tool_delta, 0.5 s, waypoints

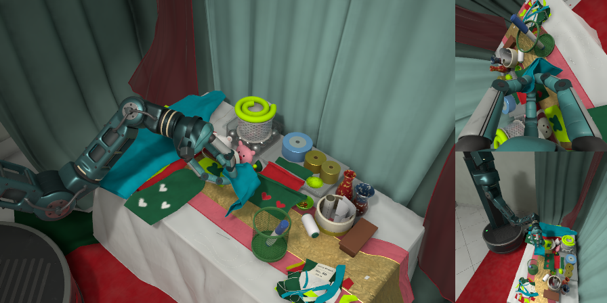R 10 745 700, 68 67 -28, -62 74 27, 5, tips 0 -7 152, 11 6 154, -11 6 153. Camera 891, 1 69 72, 100 -1 0

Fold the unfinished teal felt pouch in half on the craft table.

R499500498505497497495t500505498i498499499m502499499
